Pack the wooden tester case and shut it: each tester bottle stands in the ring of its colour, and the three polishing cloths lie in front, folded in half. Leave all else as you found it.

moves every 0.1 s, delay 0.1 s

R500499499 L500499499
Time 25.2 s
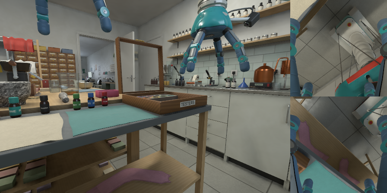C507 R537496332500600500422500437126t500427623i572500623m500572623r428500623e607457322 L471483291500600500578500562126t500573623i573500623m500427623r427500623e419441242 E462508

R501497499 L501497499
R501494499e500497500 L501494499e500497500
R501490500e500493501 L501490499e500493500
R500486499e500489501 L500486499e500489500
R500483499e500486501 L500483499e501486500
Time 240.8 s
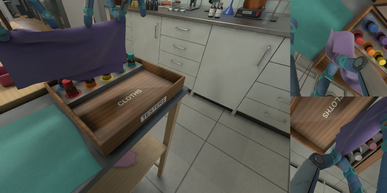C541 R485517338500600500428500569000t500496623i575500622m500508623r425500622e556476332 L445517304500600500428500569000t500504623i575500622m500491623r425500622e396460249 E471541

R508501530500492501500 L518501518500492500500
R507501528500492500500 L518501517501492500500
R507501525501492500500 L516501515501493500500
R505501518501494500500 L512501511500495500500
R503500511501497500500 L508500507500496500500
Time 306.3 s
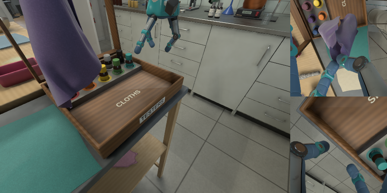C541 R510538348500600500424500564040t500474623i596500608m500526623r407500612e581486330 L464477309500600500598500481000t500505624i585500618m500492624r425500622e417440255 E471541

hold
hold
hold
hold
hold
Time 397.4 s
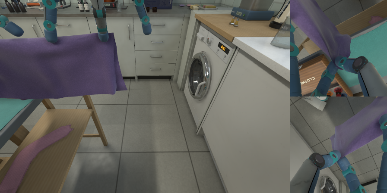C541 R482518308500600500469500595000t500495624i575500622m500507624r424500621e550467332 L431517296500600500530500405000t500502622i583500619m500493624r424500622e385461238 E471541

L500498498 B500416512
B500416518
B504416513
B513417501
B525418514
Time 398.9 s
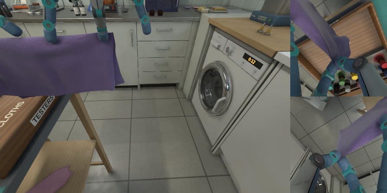C541 R482518308500600500469500595000t500495624i575500622m500507624r424500621e552467328 L431517296500600500530500405000t500502621i583500619m500493624r424500622e387461236 E471541

B558429523
B553430523
B546431523
B538431523
B529432523
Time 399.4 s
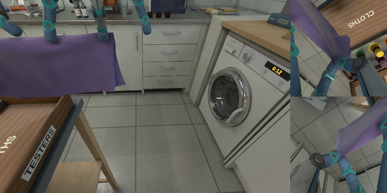C541 R482518308500600500469500595000t500495624i575500622m500507624r424500621e551467331 L431517296500600500530500405000t500502621i583500619m500493624r424500622e385461239 E471541

B519432523
B509432523
R501498497 B502432527
B498432533
L498499498 B496434525
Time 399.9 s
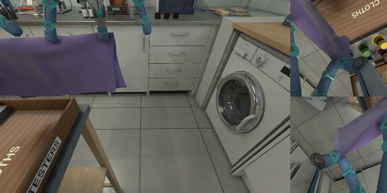C541 R482518308499600500469500595000t500495624i575500622m500507624r424500621e553467330 L431517296500600500530500405000t500502621i583500619m500493624r424500622e385461243 E471541

B494438508
B496438521
B496439531
B496441541
B496444545
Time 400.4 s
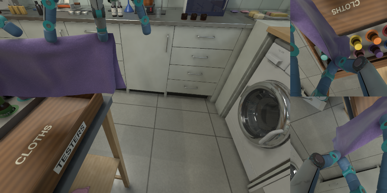C541 R482518308500600500469500595000t500495624i575500622m500507624r424500621e550467332 L431517296500600500530500405000t500502621i583500619m500493624r424500622e385461239 E471541

R500499500 B496447547
L500499500 B496449553
B496451557
B497455556
B498458556
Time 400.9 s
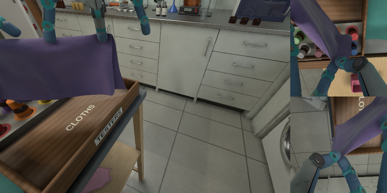C541 R481518308500600500469500595000t500495624i575500622m500507624r424500621e553467331 L430517296500600500530500405000t500502621i583500619m500493624r424500622e385461243 E471541

R501499501 B498460560
B499462564
B499466555
B500469550
B501471550
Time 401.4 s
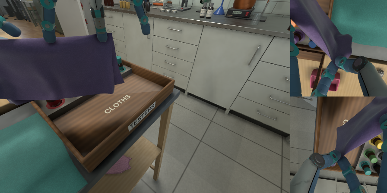C541 R481518308500600500469500595000t500495624i575500622m500507624r424500621e552467331 L430517296500600500530500405000t500502621i583500619m500493624r424500622e385461242 E471541

R499499500 L499499500 B501472547
B502474542
B503476530
B503477525
B503478520
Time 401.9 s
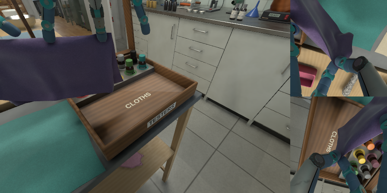C541 R481518308500600500470500595000t500495624i575500622m500507624r424500621e551467331 L430517296500600500530500405000t500502621i583500619m500493624r424500622e385461240 E471541

L500498498
hold
R502499501
hold
L500499499
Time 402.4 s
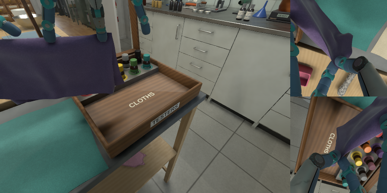C541 R481518308500600500469500595000t500495624i575500622m500507624r424500621e550467331 L431517296500600500530500405000t500502621i583500619m500493624r424500622e385461239 E471541

hold
hold
hold
B500500500
hold
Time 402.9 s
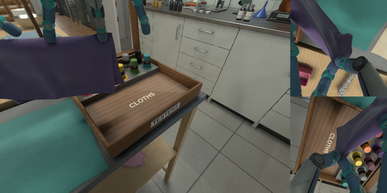C541 R481518308500600500469500595000t500495624i575500622m500507624r424500621e550467331 L431517296500600500530500405000t500502621i583500619m500493624r424500622e385461239 E471541

hold
hold
R498500501 L498500501
L499499499
hold
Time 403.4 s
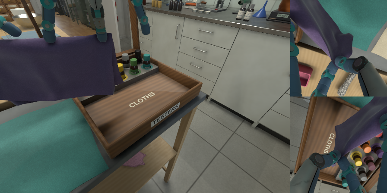C541 R481518308500600500469500595000t500495624i575500622m500507624r424500621e550467331 L430517296500600500530500405000t500502621i583500619m500493624r424500622e385461238 E471541

hold
R501498500 L501499500
hold
hold
hold
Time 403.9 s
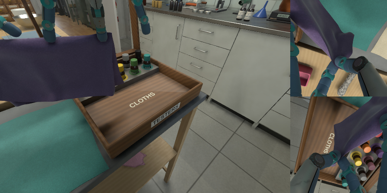C541 R481518308500600500469500595000t500495624i575500622m500507624r424500621e550467331 L430517296500600500530500405000t500502621i583500619m500493624r424500622e385461239 E471541

L501498499
hold
hold
hold
hold
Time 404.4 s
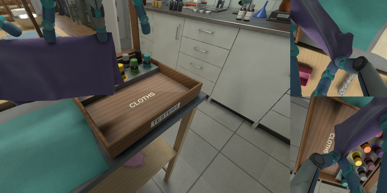C541 R481518308500600500469500595000t500495624i575500622m500507624r424500621e550467331 L431517296500600500530500405000t500502621i583500619m500493624r424500622e385461239 E471541

hold
hold
hold
hold
hold
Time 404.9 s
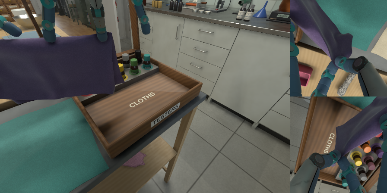C541 R481518308500600500469500595000t500495624i575500622m500507624r424500621e550467331 L431517296500600500530500405000t500502621i583500619m500493624r424500622e385461239 E471541

hold
hold
hold
hold
hold
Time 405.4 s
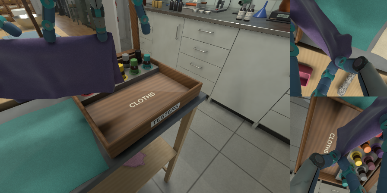C541 R481518308500600500469500595000t500495624i575500622m500507624r424500621e550467331 L431517296500600500530500405000t500502621i583500619m500493624r424500622e385461239 E471541

hold
hold
hold
hold
hold
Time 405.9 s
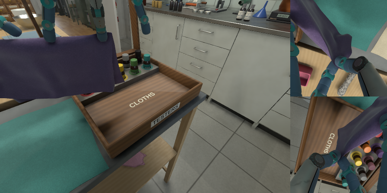C541 R481518308500600500469500595000t500495624i575500622m500507624r424500621e550467331 L431517296500600500530500405000t500502621i583500619m500493624r424500622e385461239 E471541

hold
hold
hold
hold
hold
hold
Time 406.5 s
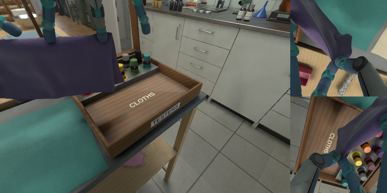C541 R481518308500600500469500595000t500495624i575500622m500507624r424500621e550467331 L431517296500600500530500405000t500502621i583500619m500493624r424500622e385461239 E471541

hold
hold
hold
hold
hold
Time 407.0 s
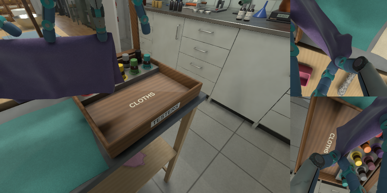C541 R481518308500600500469500595000t500495624i575500622m500507624r424500621e550467331 L431517296500600500530500405000t500502621i583500619m500493624r424500622e385461239 E471541

hold
hold
hold
hold
R504499502500499500500 L504499500500499500500
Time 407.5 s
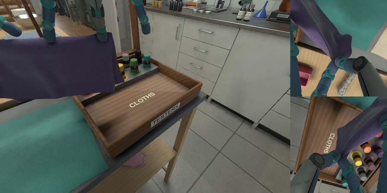C541 R481518308500600500469500595000t500495624i575500622m500507624r424500621e550467331 L431517296500600500530500405000t500502621i583500619m500493624r424500622e385461239 E471541

R508499506500497500500 L509499501500497500500
R513499512500495500500 L515499503500495500500
R516499517500493500500 L520499505500493500500
R519499520500491500500 L524499506500491500500
R520499521501491500500 L526499507500491500500
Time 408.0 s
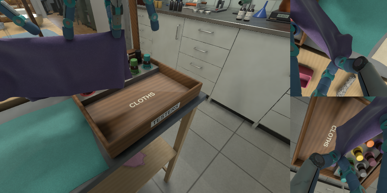C541 R487518314500600500461500592000t500495624i575500622m500507624r424500621e556467332 L438517298500600500539500408000t500502621i583500619m500493624r424500622e388461242 E471541

R520500522501491500500 L526500507500491500500
R519501523500491500500 L525501508501491500500
R518502523500491500500 L525502509501491500500
R518502523501491500500 L526503509500491500500
R517503524501491500500 L525504509500490500500
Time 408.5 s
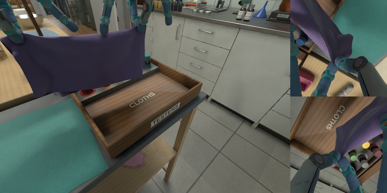C541 R498519327500600500446500584000t500495624i575500622m500507624r424500621e569467333 L451519303500600500554500416000t500502621i583500619m500493624r424500622e398462251 E471541

R516504524500491500500 L525504510500491500500
R515505524500491500500 L524505511500491500500
R514506524501491500500 L523506511501491500500
R513506523501491500500 L522506511501491500500
R512505520500492500500 L520506510500492500500
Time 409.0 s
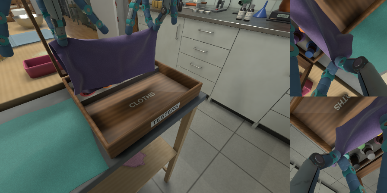C541 R506523340500600500432500574000t500495624i575500622m500507624r424500621e577469332 L464522309500600500568500426000t500502621i583500619m500492624r424500622e410464258 E471541

R509503515500494500500 L515504507500494500500
R505501510501496500500 L510502504500496500500
R502500504 L504500502
hold
hold
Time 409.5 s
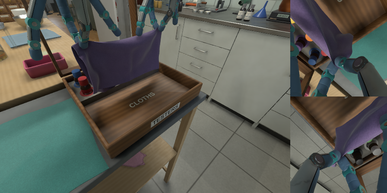C541 R509524347500600500427500568000t500495624i575500622m500507624r424500621e580470331 L470525312500600499573500432000t500502621i583500619m500493624r424500622e418465261 E471541

hold
hold
hold
hold
hold
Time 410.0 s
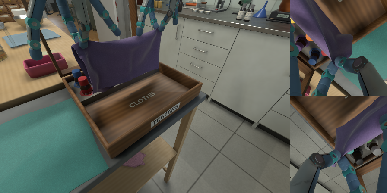C541 R509524347500600500427500568000t500495624i575500622m500507624r424500621e580470331 L470524312500600500573500432000t500502621i583500619m500493624r424500622e418465261 E471541

hold
hold
hold
R499504499 L499504498
R498510499 L498510498
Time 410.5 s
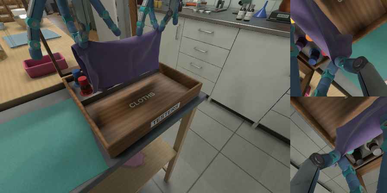C541 R509525347500600501427500568000t500495624i575500622m500507624r424500621e580470331 L470525312500600500573500432000t500502621i583500619m500493624r424500622e418465261 E471541

R498514499 L498514499
R497514501e495504501 L497514501
R493512507 L493512506
R490508511 L490509511
R491507510 L491507510
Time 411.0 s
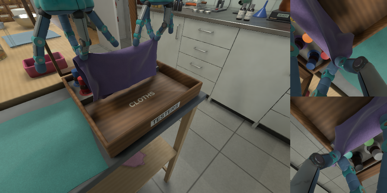C541 R506531349500600500427500568000t500495624i575500622m500507624r424500621e577472332 L467531314500600500573500432000t500502621i583500619m500493624r424500622e417469261 E471541

R495506505 L495506505
R499506501 L499505501
R502506497 L502506497
R505506494 L505506494
R507505492 L507506492
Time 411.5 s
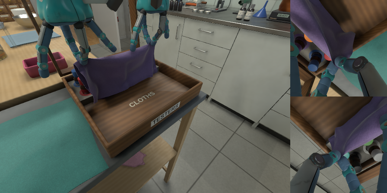C541 R505536350500600500427500568000t500495624i575500622m500507624r424500621e574475332 L465536316500600500573500432000t500502621i583500619m500493624r424500622e418472261 E471541

R509506490 L509507490
R510508487 L510508488
R511509486 L511509486
R512509486499500500500 L512509486
R513510486 L513509486
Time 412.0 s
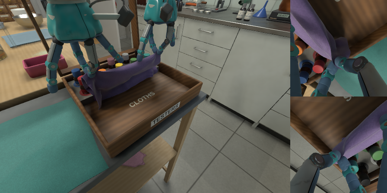C541 R510541345500600501427500568000t500495624i575500622m500507624r424500621e579477331 L470541310500600500573500432000t500502621i583500619m500493624r424500622e418474261 E471541

R513510485 L513510485
R513510484 L513511485
R513510485 L513511485
R513511485 L513510485
R513510485 L513510485
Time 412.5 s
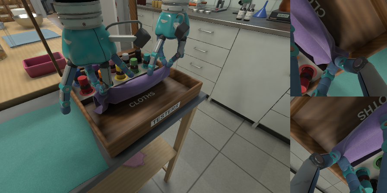C541 R516547337500600500427500568000t500495624i575500622m500507624r424500621e586479329 L477547303500600500573500432000t500502621i583500619m500493624r424500622e419477261 E471541

R512510485 L512510485
R511510486 L512510486
R511509487 L511510487
R511508487 L510509488
R509507489 L509506490
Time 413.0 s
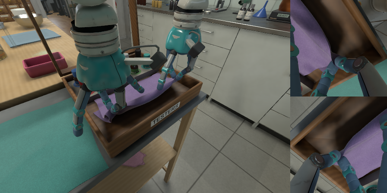C541 R523553330501600500427500568000t500495624i575500622m500507624r424500621e592481327 L484553295499600500573500432000t500502621i583500619m500493624r424500622e422481262 E471541

R507505492 L507504491
R505502495 L505503494
R503501497 L503502497
R501500498
L500499499
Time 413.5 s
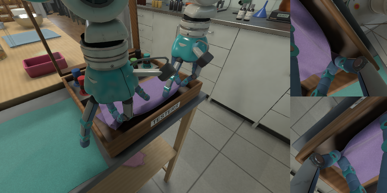C541 R526556327501600500427500568000t500495624i575500622m500507624r424500621e595482326 L486556292500600500573500432000t500502621i583500619m500493624r424500622e423483262 E471541

hold
hold
R501492501499500500500 L500492501499500499500
R501485503498500498500 L501485503498500498500
R502477505496500497500e497483503 L502477505497500496500
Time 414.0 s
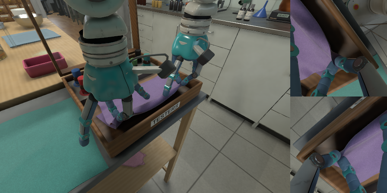C541 R526554327501600499427501568000t500495624i575500622m500507624r424500621e595482326 L486554293501600499573499432000t500502621i583500619m500493624r424500622e423482262 E471541

R503471506495500496500e497481503 L503471506495500495500
R502468505496500495500 L502467504495500496500
R501468502496500496500 L501467502496500497500
R500466501496500497500 L500467501497500497500
R500466500497500497500 L500466500497500497500
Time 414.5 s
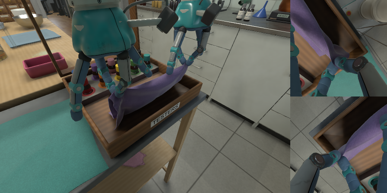C541 R526537329508599490427513567000t500495624i575500622m500507624r424500621e593472327 L487537295509599491573487433000t500502621i583500619m500492624r424500622e421475262 E471541

R501467500497500497500 L500466499496500497500
R501468500497500497500 L500468500497500498500
R500474500498500498500 L500474499498500498500
R500482500498500498500 L500481499498500499500
R500490499 L500490499
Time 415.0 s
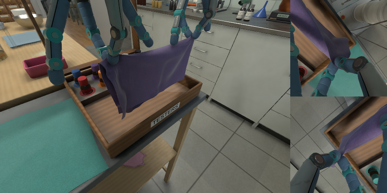C541 R527523330513598485428519567000t500495624i575500622m500507624r424500621e592466328 L487522295513598486572481433000t500502621i583500619m500492624r424500622e420469262 E471541

hold
hold
hold
hold
hold
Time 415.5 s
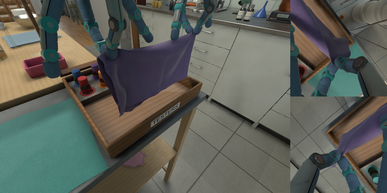C541 R527522329513598485428520567000t500495624i575500622m500507624r424500621e591466328 L487522295513598485572481433000t500502621i583500619m500492624r424500622e420468262 E471541

R501500500
hold
hold
hold
R500498499
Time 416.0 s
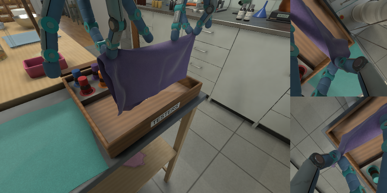C541 R527522330513598485428520567000t500495624i575500622m500507624r424500621e591466328 L487522295513598485572481433000t500502621i583500619m500492624r424500622e420468262 E471541

hold
B498500500
B489500500
B475500500
B464500500
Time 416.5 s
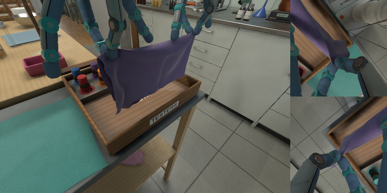C541 R527522329514598484428521567000t500495624i575500622m500507624r424500621e591466328 L487522295513598485572480434000t500502621i583500619m500492624r424500622e420468262 E471541

B462500500
L501498499 B471500500
B486500500
hold
hold
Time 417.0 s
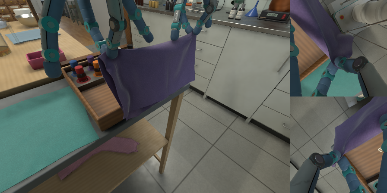C541 R527522330513598485428520567000t500495624i575500622m500507624r424500621e591466328 L487522295513598485572481433000t500502621i583500619m500492624r424500622e420468262 E471541

hold
hold
hold
hold
hold
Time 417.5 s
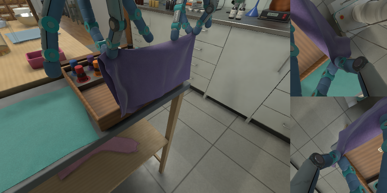C541 R527522330513598485428520567000t500495624i575500622m500507624r424500621e591466328 L487522295513598485572481433000t500502621i583500619m500492624r424500622e420468262 E471541

hold
hold
hold
hold
hold
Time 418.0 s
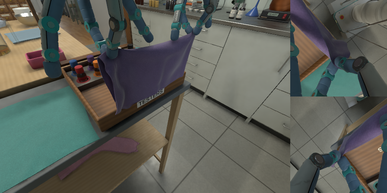C541 R527522330513598485428520567000t500495624i575500622m500507624r424500621e591466328 L487522295513598485572481433000t500502621i583500619m500492624r424500622e420468262 E471541

hold
hold
hold
hold
hold
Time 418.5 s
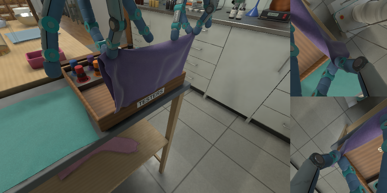C541 R527522330513598485428520567000t500495624i575500622m500507624r424500621e591466328 L487522295513598485572481433000t500502621i583500619m500492624r424500622e420468262 E471541

hold
hold
hold
hold
hold
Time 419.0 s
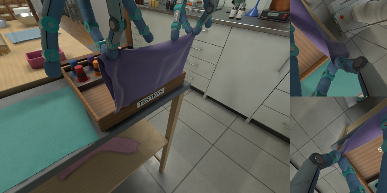C541 R527522330513598485428520567000t500495624i575500622m500507624r424500621e591466328 L487522295513598485572481433000t500502621i583500619m500492624r424500622e420468262 E471541

hold
hold
hold
hold
hold
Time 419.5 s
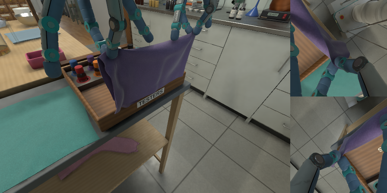C541 R527522330513598485428520567000t500495624i575500622m500507624r424500621e591466328 L487522295513598485572481433000t500502621i583500619m500492624r424500622e420468262 E471541

R500502499 L501502499
R500506499 L501507499500500499500
R500511499 L501512500
R500515500 L500515500
R501517500 L500517500
